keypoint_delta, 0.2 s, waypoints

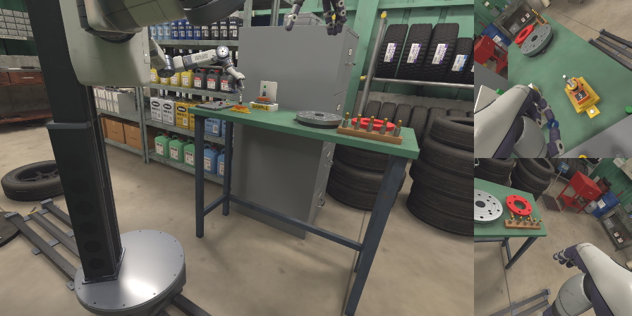R 181 -85 674, 0 100 0, 98 0 22, 96, tips 15 -12 123, 21 106 124, 4 106 125, -13 107 122, -28 104 102. L 1 167 1353, 0 100 0, -84 0 54, 4, tips 18 -33 106, 19 -59 108, 6 -45 63, -10 -42 56, -22 -42 51. Base. Camera 1129, 2 38 93, 100 -5 0

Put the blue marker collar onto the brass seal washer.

R500501500 L526478423504500497496500502t500498498i501505497m500500501r500499499l501500500 B500500500
